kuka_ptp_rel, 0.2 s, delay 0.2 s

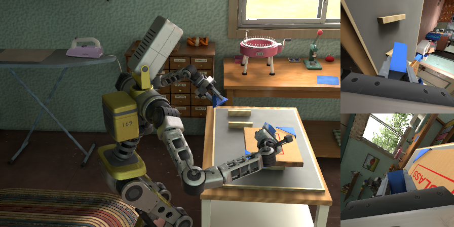R joints -22 64 31 97 -28 55 -33, 440 -389 179, 66 75 2, 52 -45 -73, 32. L joints 59 40 -50 120 -117 69 101, 472 42 135, 48 -60 -64, 32 -56 76, 33. Torso joints 322. Base. Camera -549 -1499 975, 39 81 -44, 89 -45 -3

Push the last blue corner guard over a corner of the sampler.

R: PTP_REL {A1 3.35, A2 2.81, A3 -4.02, A4 -10.27, A5 2.55, A6 3.35, A7 1.24}
R: GRIP(0.0)
L: PTP_REL {A1 -0.62, A2 -5.80, A3 -3.39, A4 -2.34, A5 -5.45, A6 -4.43, A7 1.82}
L: GRIP(22.6)
